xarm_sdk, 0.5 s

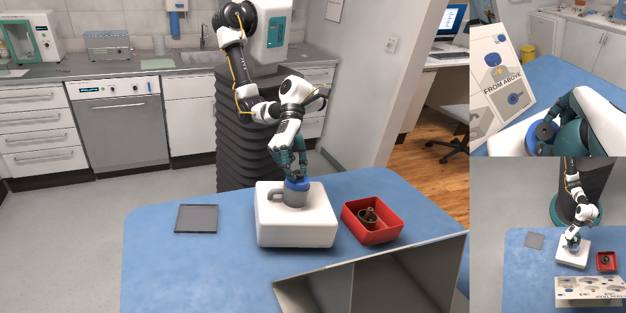R 574 -331 191, 54 8 -84, 14 -99 0, 16, tips 13 25 123, 16 68 125, 7 45 63, -10 43 56, -22 42 51. Base. Camera 969 -798 623, -69 47 -55, 55 83 2
arm.set_servo_cartesian([573.9, -330.6, 190.9, 180.0, -32.7, 8.1])
arm.set_gripper_position(143)
arm.move_thumb(13.4, 24.9, 123.3)
arm.move_index(15.7, 67.6, 124.8)
arm.move_middle(6.6, 44.5, 62.8)
arm.move_ring(-10.3, 42.7, 56.1)
arm.move_little(-21.9, 41.8, 51.0)
base.move(0.0, 0.0, 0.0)

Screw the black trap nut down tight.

arm.set_servo_cartesian([573.2, -331.1, 191.2, 179.9, -32.8, 24.0])
arm.set_gripper_position(157)
arm.move_thumb(13.0, 24.3, 123.2)
arm.move_index(15.7, 68.7, 124.8)
arm.move_middle(6.6, 44.3, 63.4)
arm.move_ring(-10.7, 42.2, 55.7)
arm.move_little(-21.2, 41.0, 51.6)
base.move(-0.1, -0.1, 0.0)
